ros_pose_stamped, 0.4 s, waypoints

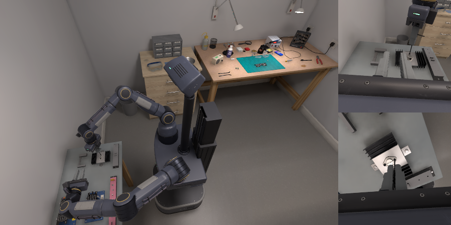R 555 -67 90, 0 0 -100, -40 -91 0, 2. L 624 94 144, 1 -97 -25, -100 -1 0, 20. Base. Camera 179 595 1150, -11 -65 -75, -98 18 0
right_pose: {position: {x: 0.5554, y: -0.0672, z: 0.0905}, orientation: {x: -0.978, y: 0.207, z: -0.001, w: 0.001}}
right_gripper: {position: 0.0025}
left_pose: {position: {x: 0.6244, y: 0.0937, z: 0.1437}, orientation: {x: 0.561, y: -0.558, z: 0.434, w: 0.431}}
left_gripper: {position: 0.0201}
base: {forward: 0.0000, left: 0.0000, turn_left: 0.000}

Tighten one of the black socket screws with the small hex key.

right_pose: {position: {x: 0.5553, y: -0.0674, z: 0.0927}, orientation: {x: -0.957, y: 0.291, z: -0.001, w: 0.000}}
right_gripper: {position: 0.0000}
left_pose: {position: {x: 0.6247, y: 0.0937, z: 0.1434}, orientation: {x: 0.561, y: -0.559, z: 0.434, w: 0.431}}
base: {forward: -0.0001, left: -0.0001, turn_left: 0.000}
